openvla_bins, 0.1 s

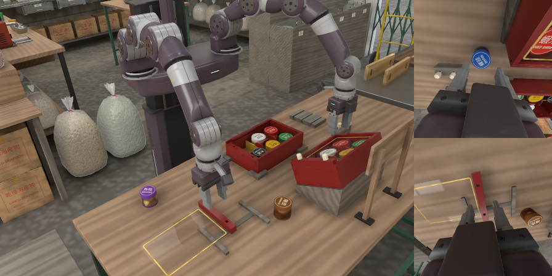R 22 169 957, 11 82 56, 77 -43 47, 44. L 470 -37 1224, 6 85 51, -85 31 -42, 60. Base. Camera 731, -7 -85 -52

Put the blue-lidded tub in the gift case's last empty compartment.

128 128 128 128 128 128 119 129 130 130 128 130 129 163 128 128 128
